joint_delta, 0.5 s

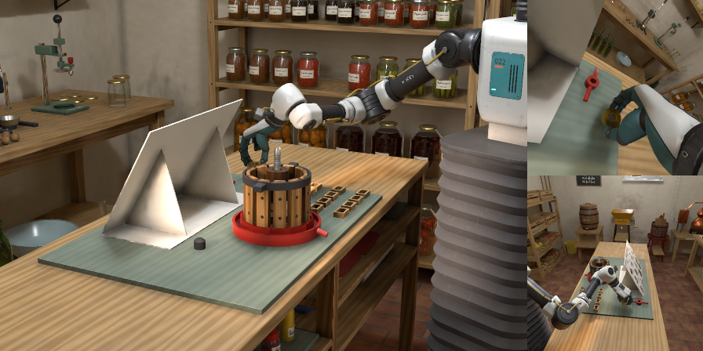R joints 1 55 101 17 -95 86, 381 -583 74, 0 -2 -100, 16 -99 2, 34, tips 15 23 124, 23 72 125, 6 72 125, -9 41 57, -21 41 52. Torso joints 377. Base. Camera 1659 939 639, -62 -73 -29, -76 65 0

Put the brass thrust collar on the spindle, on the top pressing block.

R694304534337388240485t501514497i500494498m500494498r499501499l500501500 B500500500
